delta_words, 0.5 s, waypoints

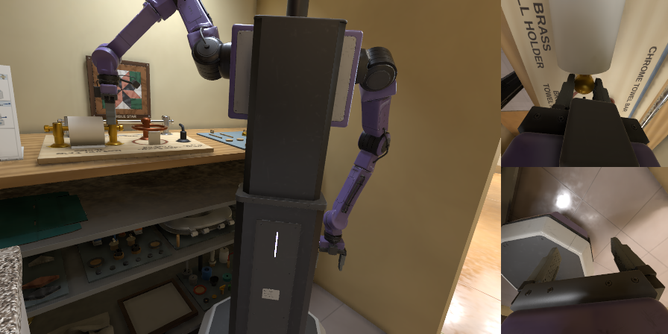R 370 662 942, 0 100 0, 100 0 -10, 94. L -492 123 947, 0 100 0, -43 0 90, 37. Base. Camera 1082, 2 27 96, 100 -7 0

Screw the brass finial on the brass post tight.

R right 0 L right 1 near 1 cw 4 open 3 B500500500
